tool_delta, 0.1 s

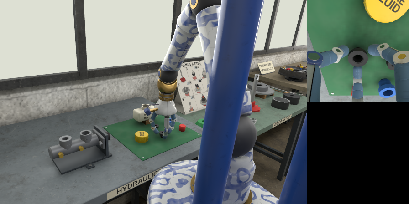R 66 468 853, 0 100 1, -15 -1 99, 39, tips 0 -26 147, 25 14 147, -25 14 147. Camera 1315, 2 37 93, 100 -5 0

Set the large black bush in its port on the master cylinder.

R500500500500500500490t500506500i495498500m505498500
